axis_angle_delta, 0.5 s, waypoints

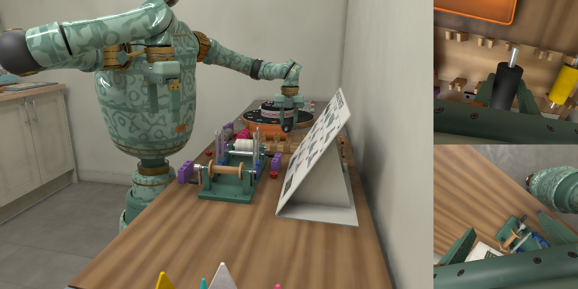R 363 -330 260, 0 0 -100, -90 43 0, 110. L 457 295 96, 0 0 -100, 97 23 0, 37. Base. Camera 883 -932 424, -50 81 -30, 85 52 -3

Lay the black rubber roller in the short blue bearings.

right position: 0.0 0.0 0.0
left position: -1.1 -12.9 5.9; rotation: -0.01 -0.01 -1.00 32.9; gripper: 2.9
base: 0.0 0.0 0.0
